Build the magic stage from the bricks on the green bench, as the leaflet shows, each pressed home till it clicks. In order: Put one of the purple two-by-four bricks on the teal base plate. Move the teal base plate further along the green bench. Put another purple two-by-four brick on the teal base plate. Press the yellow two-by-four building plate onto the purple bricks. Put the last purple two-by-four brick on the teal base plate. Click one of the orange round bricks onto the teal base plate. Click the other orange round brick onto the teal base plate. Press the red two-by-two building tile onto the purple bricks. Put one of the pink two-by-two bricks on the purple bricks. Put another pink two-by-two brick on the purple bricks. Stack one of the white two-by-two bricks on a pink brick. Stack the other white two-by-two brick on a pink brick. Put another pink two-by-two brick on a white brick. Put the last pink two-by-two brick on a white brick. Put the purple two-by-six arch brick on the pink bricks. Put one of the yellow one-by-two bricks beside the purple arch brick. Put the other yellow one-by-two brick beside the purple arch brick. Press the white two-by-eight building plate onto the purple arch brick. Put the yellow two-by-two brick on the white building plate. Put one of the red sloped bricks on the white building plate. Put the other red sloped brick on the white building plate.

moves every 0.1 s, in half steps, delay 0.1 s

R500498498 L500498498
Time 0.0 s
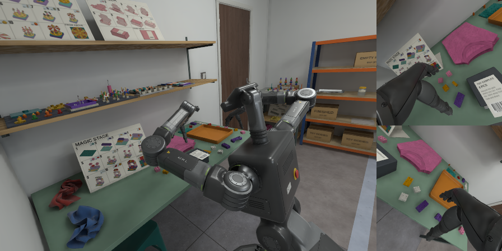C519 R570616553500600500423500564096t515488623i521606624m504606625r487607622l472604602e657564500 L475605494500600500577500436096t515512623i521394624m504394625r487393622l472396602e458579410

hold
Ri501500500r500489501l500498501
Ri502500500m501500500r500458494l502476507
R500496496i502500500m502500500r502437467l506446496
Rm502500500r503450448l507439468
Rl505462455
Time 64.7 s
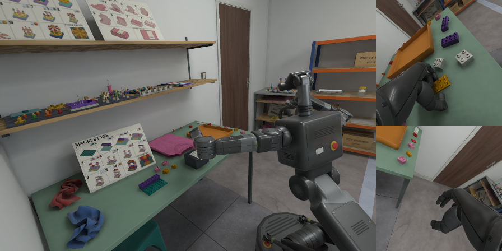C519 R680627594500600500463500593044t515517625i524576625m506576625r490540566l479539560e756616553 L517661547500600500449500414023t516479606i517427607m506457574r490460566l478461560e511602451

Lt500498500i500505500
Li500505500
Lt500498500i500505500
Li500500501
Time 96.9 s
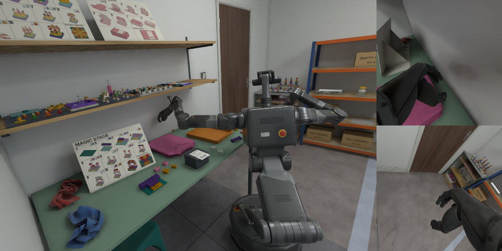C519 R699627626500600500507500600044t515517625i524576625m506576625r490540566l479539560e751616555 L431617636472587541582500557033t515477624i523429625m507429625r490460566l478461559e482598553

hold
hold
hold
hold
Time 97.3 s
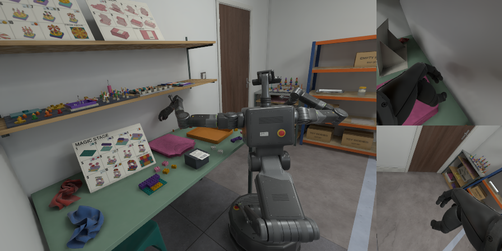C519 R700626625500600501508499600044t515517625i524576625m506576625r490540566l479539560e751616556 L432616638472586542582499557033t515477624i523429625m507429625r490460566l478461559e482598559

hold
hold
hold
L510508510500498500500
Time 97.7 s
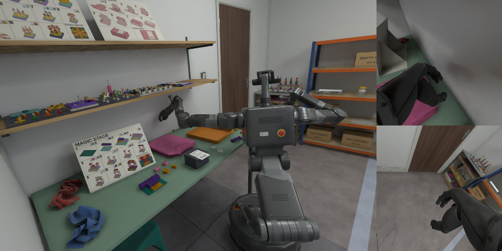C519 R700627626500600500508500600044t515517625i524576625m506576625r490540566l479539560e751616556 L432617639472587541582500557033t515477624i523429625m507429625r490460566l478461559e482598559

L519524525500494500500
L530544545500490500500
L535554556500486500500
L541562564500484500500
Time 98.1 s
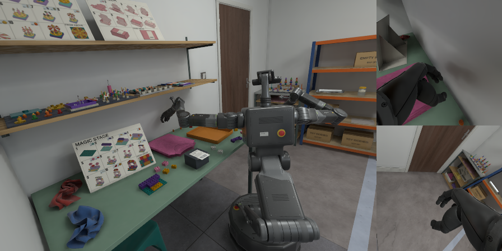C519 R700627626500600500508500600044t515517625i524576625m506576625r490540566l479539560e751616556 L436624645470587540580499560033t515477624i523429625m507429625r490460566l478461559e483599564

L543564566500484502500
L541564564500486502500
L539562558500486500500
L530556545500488500500
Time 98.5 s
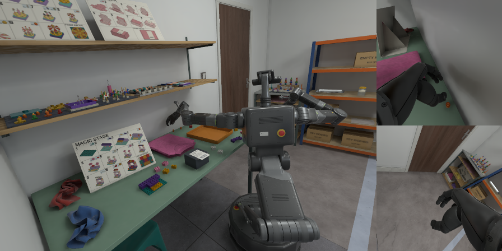C519 R700627626500600500508500600044t515517625i524576625m506576625r490540566l479539560e751616556 L444637658465587536573500569033t515477624i523429625m507429625r490460566l478461559e489601579

L521546529500490500500
L509534512
L504526502
L500514498
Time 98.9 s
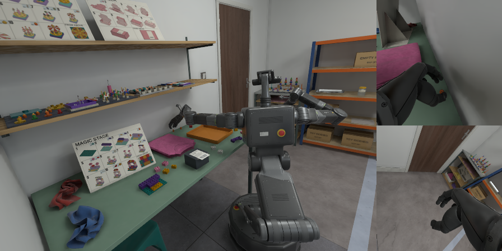C519 R700627626500600500508500600044t515517625i524576625m506576625r490540566l479539560e751616556 L447647664464587534569500573033t515477624i523429625m507429625r490460566l478461559e495605588

Le500494502
hold
L502496498
hold
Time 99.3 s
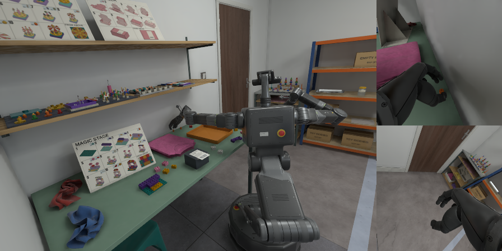C519 R700627626500600500508500600044t515517625i524576625m506576625r490540566l479539560e751616556 L447648664464587534569500573033t515477624i523429625m507429625r490460566l478461559e495605588

L502502498
L504514500
L504524500502498500500
L504528500
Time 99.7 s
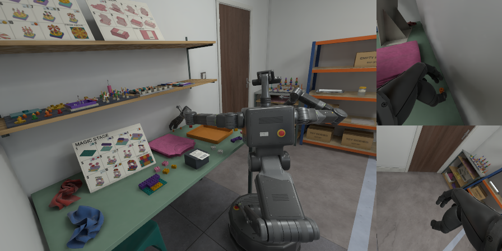C519 R700627626500600500508500600044t515517625i524576625m506576625r490540566l479539560e751616556 L448650664464587534569500573033t515477624i523429625m507429625r490460566l478461559e495605588

L502524498500500500500
L502514498
L502506498
hold
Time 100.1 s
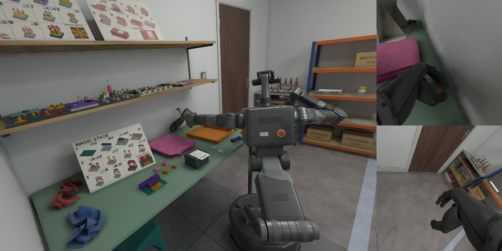C519 R700627626500600500508500600044t515517625i524576625m506576625r490540566l479539560e751616556 L448655664464587534568500573033t515477624i523429625m507429625r490460566l478461559e495607589

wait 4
L500496500
hold
hold
hold
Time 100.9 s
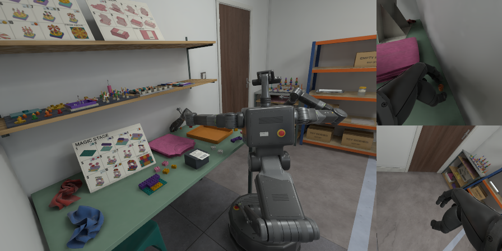C519 R700627626500600500508500600044t515517625i524576625m506576625r490540566l479539560e751616556 L448655664464587534568500573033t515477624i523429625m507429625r490460566l478461559e496607589

L502498498t500495500i500504500m500504500
L502500498
Lm500504500
Lt500497500i500504500m500504500
Lt500497500m500504500
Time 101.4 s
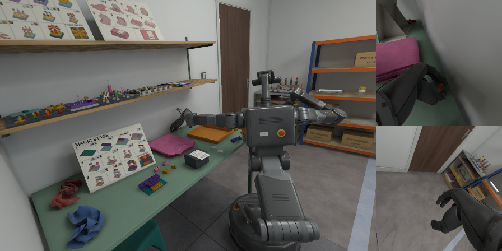C519 R700627626500600500508500600044t515517625i524576625m506576625r490540566l479539560e751616556 L448655664464587534568500573025t515472624i523433625m507433625r490460566l478461559e496607589

Lt500497500i500504500m500504500
Lt500497500i500504500m500504500
Lt500497500i500504500m500504500
Lt500497500i500504500m500504500
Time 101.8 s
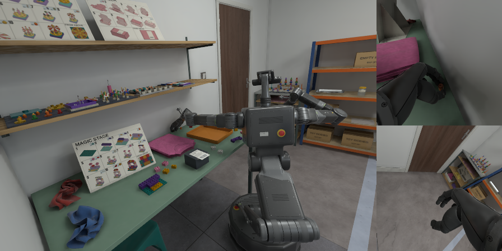C519 R700627626500600500508500600044t515517625i524576625m506576625r490540566l479539560e751616556 L448655664464587534568500573016t515469624i523437625m507438625r490460566l478461559e496607589

Lt500496500i500504500m499504500
Lt499501500i500504500m499500500
Li500504500
Lt500498500i500500499m500501500
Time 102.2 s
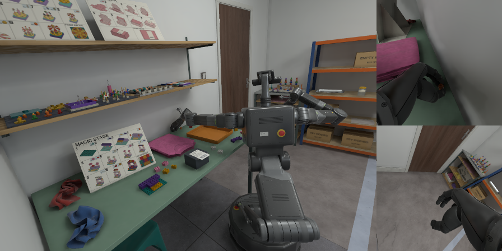C519 R700627626500600500508500600044t515517625i524576625m506576625r490540566l479539560e751616556 L448655664464587534568500573011t515467625i524441625m506441625r490460566l478461559e496607589

Lt501491498i500501499m500504499r500500499
Lt501487496i499502499m500505498r500500497l501499497
L500496498i499504499m500506498
L500492498t501491498r500500497
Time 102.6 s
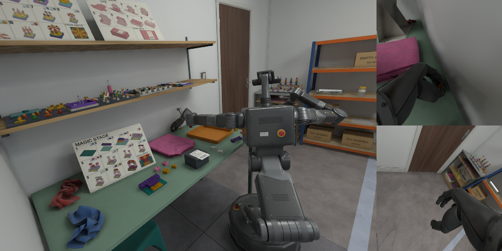C519 R700627626500600500508500600044t515517625i524576625m506576625r490540566l479539560e751616556 L448655664464587534568500573009t515465624i524442625m506441625r490460565l479461558e496607589

L504488496r500500497l501499498
L512486489l500500498
L525488477t500491497r500500497l500500498
L537492466r500500497l500500498
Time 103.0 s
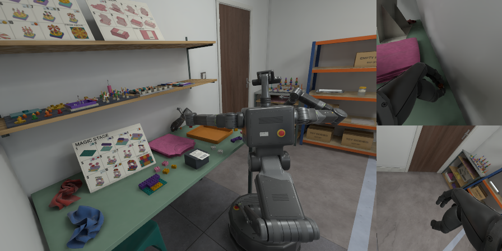C519 R700627626500600500508500600044t515517625i524576625m506576625r490540566l479539560e751616556 L449654664464587534569500573009t516465624i523442625m506441626r490460561l479460555e495607588

L544496460
L546498460t500490497i499505499m499506497r500499497l500499498
L539500466t500489496i499506498m499507497
L527502477t500487496
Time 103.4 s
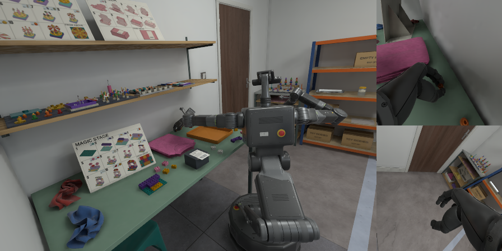C519 R700627626500600500508500600044t515517625i524576625m506576625r490540566l479539560e751616556 L457653657463586535568500573009t516465624i523442625m506441625r490459558l479460553e490607581

L513502487m500507497r499499499l500499499
Lt500492498i499503499m500505498
L502498498r499499499
Lr500499499
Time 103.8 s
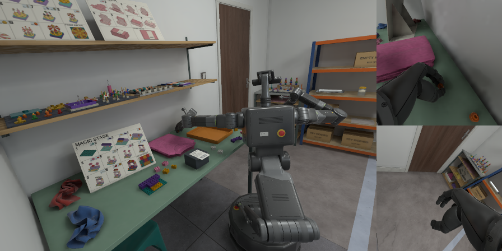C519 R700627626500600500508500600044t515517625i524576625m506576625r490540566l479539560e751616556 L460654654464587534568500573008t516465624i523443625m506441625r490458557l478458551e489607578

L502496498
hold
L500500498
L500504498
L500506498
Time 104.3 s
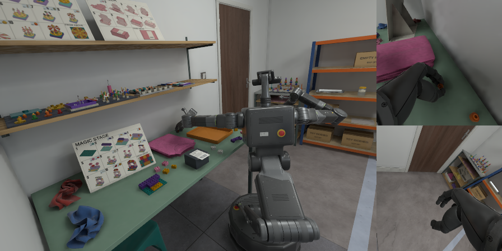C519 R700627626500600500508500600044t515517625i524576625m506576625r490540566l479539560e751616556 L460654654464587534568500573009t516465624i523443625m506441625r490457556l478458551e489607578

L502504498
hold
Lt499491497
hold
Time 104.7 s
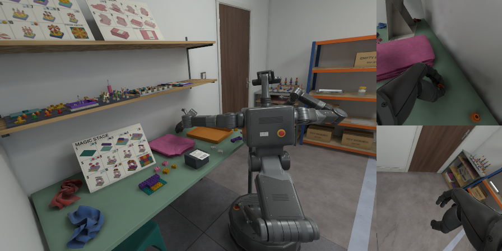C519 R700627626500600500508500600044t515517625i524576625m506576625r490540566l479539560e751616556 L460655653464587534568500573008t516465624i523442625m506441625r490457556l478458551e489607578

hold
Lt499496499i500502500m500503499
Lt500501500i500501500m500501500
Li500499500m500499500
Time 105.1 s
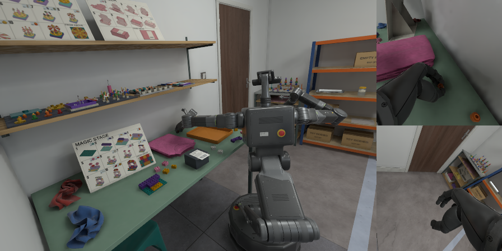C519 R700627626500600500508500600044t515517625i524576625m506576625r490540566l479539560e751616556 L460655653464587534568500573009t516466624i523442625m506441625r490457556l478458551e489607578

L500496500t500501500i500498500m500498500
L500488500t500501500i500497500m500497500
L500480498t500503500i500497500m500497500
L502470498t500508500i500491500m500492500r500500503l501502502
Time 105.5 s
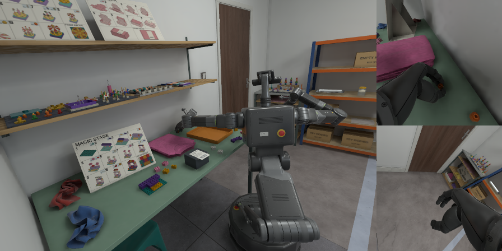C519 R700627626500600500508500600044t515517625i524576625m506576625r490540566l479539560e751616556 L460654654464587534568500573013t516468624i523440625m506439625r490457556l478458551e489607579

L502466498t500509500i500490500m500491500r500501504l501503503
L500474498r500502507l500502505
hold
Lr500500503
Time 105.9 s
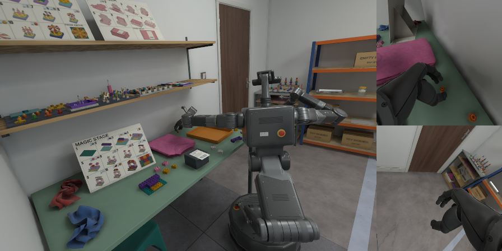C519 R700627626500600500508500600044t515517625i524576625m506576625r490540566l479539560e751616556 L460649654464587534568500573032t516476624i523430625m506430625r490459562l478461555e489606578

Lr500500502l501500502
Lm501500500r500500502
L502490500498502500500l501500502
L500476500496504498500r500500502l500500502
L498468502490510496500
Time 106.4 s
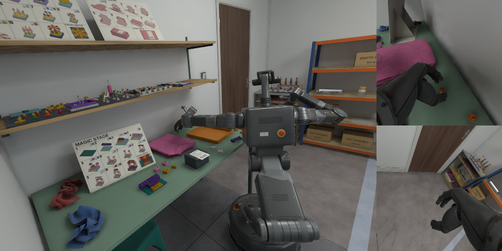C519 R700627626500600500508500600044t515517625i524576625m506576625r490540566l479539560e751616556 L460649654464587534569501572033t515477624i523429625m507429625r490459565l479461558e489606578

L496474502484518493500e500484500
L496486502478526491500
L494490502475526489500t499500500
L494496502475526489500
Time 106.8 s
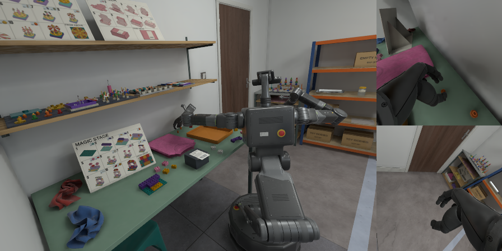C519 R700627626500600500508500600044t515517625i524576625m506576625r490540566l479539560e751616556 L460645654473592527578505562033t515477624i523429625m507429625r490459566l478461559e489603579

L496498504477526487500
L496502504477526485500
L498502502477526485500
L498504500477526483500
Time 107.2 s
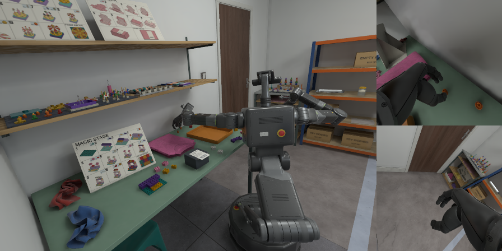C519 R700627626500600500508500600044t515517625i524576625m506576625r490540566l479539560e751616556 L459645655486598515588506546033t515477624i523429625m507429625r490459566l478461559e490602580

L498504500479524483500
L498508502483520485500
L498512502487514489500
L500512500494508494500
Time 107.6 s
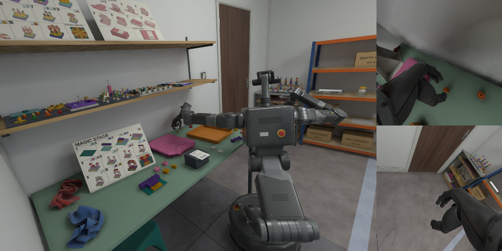C519 R700627626500600500508500600044t515517625i524576625m506576625r490540566l479539560e751616556 L459647655498600502595501531033t515477624i523429625m507429625r490459566l478461559e491602582

L500506498
hold
L500498496500500500500
hold
hold
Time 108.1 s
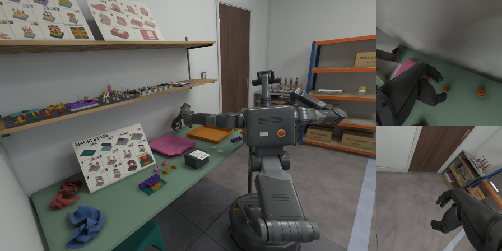C519 R700627626500600500508500600044t515517625i524576625m506576625r490540566l479539560e751616556 L459649655500600500596500529033t515477624i523429625m507429625r490459566l478461559e491602583

L502506498t500497500i500503500m500503500
L502516498t500495500i500505500m500505500
L502522500t500495500i500505500m500505500
L502520500t500495500i500505500m500506500
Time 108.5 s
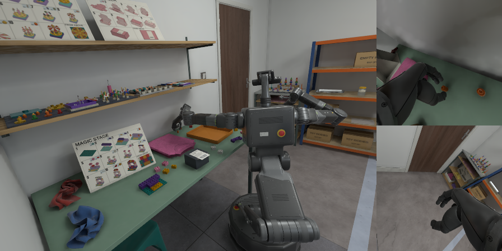C519 R700627626500600500508500600044t515517625i524576625m506576625r490540566l479539560e751616556 L459652655500600500596500529026t515474624i523433625m507433625r490459566l478461559e491603583

L502514498t500495500i500505500m500506500
L502506498t500496500i500505500m500506500
L500500498t500496500i500505500m500506500
Lt500496500i500505500m500506500
